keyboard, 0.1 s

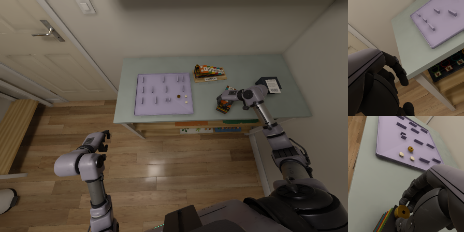R 327 706 359, 1 100 -1, -89 2 45, 17, tips 14 31 124, 22 64 125, 5 62 124, -11 40 62, -27 37 56. L -359 638 95, 0 100 0, 15 0 -99, 15, tips 15 -25 109, 23 -67 109, 5 -43 74, -11 -40 66, -27 -38 59. Base. Head -17 69. Camera 784, 0 93 36, 100 0 0

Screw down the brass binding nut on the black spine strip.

R> e12 x15 ring 0 0 -1
